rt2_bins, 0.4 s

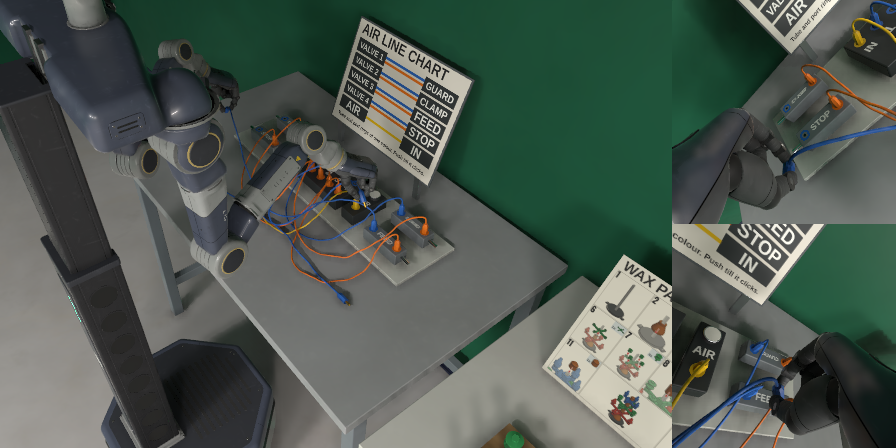R 492 -205 1015, 7 -14 -99, 96 -28 10, 2, tips 16 35 123, 17 60 125, 7 45 63, -10 44 56, -22 43 51. L 426 322 1006, 2 9 -100, -99 12 -1, 1, tips 14 -36 123, 16 -59 124, 7 -45 63, -10 -43 56, -22 -42 50. Base. Camera -237 -1024 1980, 45 56 -70, 79 -61 1

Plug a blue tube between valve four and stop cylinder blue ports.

0 168 183 129 182 116 112 255 128 129 128 128 128 128 128 128 128 128 128 128 128 128 128 157 145 133 77 134 128 255 128 129 129 128 126 129 128 128 128 128 128 128 128 128 128 128 128 128
